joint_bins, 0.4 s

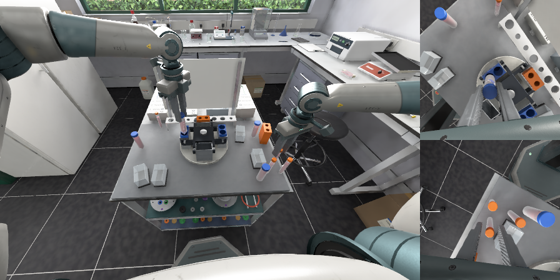R joints 114 67 -122 129 -89 77 44, 452 -359 117, 0 0 -100, -26 97 0, 36. L joints 112 18 -107 93 -70 79 -56, 612 43 225, 0 0 -100, 82 -57 0, 29. Torso joints 727. Base. Camera 133 -13 600, 66 -9 -75, -14 -99 0

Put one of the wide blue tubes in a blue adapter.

128 128 128 128 128 128 128 72 115 127 119 133 115 114 133 1 128 128 128 128
